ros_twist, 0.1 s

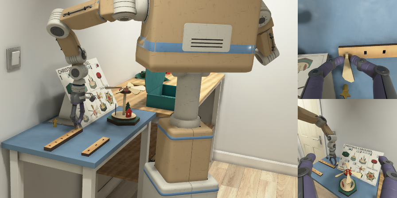R 400 -111 1252, 12 99 -7, 99 -12 -2, 126, tips 0 -74 146, 0 74 147. L 303 399 850, 0 0 -100, -79 61 0, 12, tips 0 15 146, 0 -14 146. Base. Camera -1459 659 1467, 91 -31 -27, -30 -95 7

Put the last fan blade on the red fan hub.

right_twist: {linear: {x: 0.000, y: 0.000, z: 0.000}, angular: {x: 0.00, y: 0.00, z: 0.00}}
right_gripper: {position: 0.126}
right_thumb: {thumb_x: 0.000, thumb_y: 0.000, thumb_z: 0.000}
right_index: {index_x: 0.000, index_y: 0.000, index_z: 0.000}
left_twist: {linear: {x: 0.000, y: -0.001, z: -0.040}, angular: {x: 0.00, y: 0.00, z: 0.00}}
left_gripper: {position: 0.011}
left_thumb: {thumb_x: 0.000, thumb_y: 0.000, thumb_z: 0.000}
left_index: {index_x: 0.000, index_y: 0.000, index_z: 0.000}
cmd_vel: {linear: {x: 0.000, y: 0.000}, angular: {z: 0.00}}
